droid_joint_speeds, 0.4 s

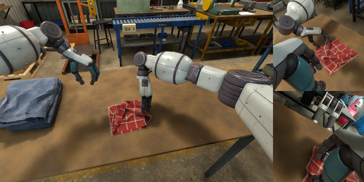R joints 99 32 -82 71 108 -108 -125, 714 -171 39, -4 3 -100, -97 22 5, 46, tips 21 25 153, 30 91 155, 6 91 154. L joints 113 35 -86 70 123 -80 -62, 798 124 192, -16 1 -99, 12 99 0, 31, tips 21 -33 153, 30 -83 155, 6 -84 155. Torso joints 437. Base. Head -12 41. Camera 219 -17 599, 74 -15 -66, -20 -98 0

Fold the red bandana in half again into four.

[0.08, -0.03, -0.16, -0.06, 0.06, -0.02, -0.13, 0.61, 0.000, 0.000, 0.000, 0.000, 0.000, 0.000, 0.000, 0.000, 0.000, 0.00, 0.00, 0.00, 0.00, 0.00, 0.00, 0.00, 0.74, 0.000, 0.000, 0.000, 0.000, 0.000, 0.000, 0.000, 0.000, 0.000, 0.000, 0.000, 0.000, 0.000, 0.00, 0.00]
